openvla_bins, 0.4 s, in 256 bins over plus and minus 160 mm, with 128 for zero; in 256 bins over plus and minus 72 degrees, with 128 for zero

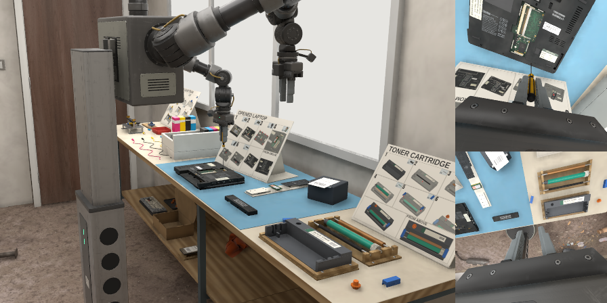R 195 -176 1617, 0 97 24, 48 21 -85, 30. L -19 -59 2298, 0 97 24, -56 -20 81, 14. Base. Camera 1457, 0 -97 -24

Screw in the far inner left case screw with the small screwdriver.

128 128 128 128 128 128 69 128 129 129 128 128 128 0 128 128 128
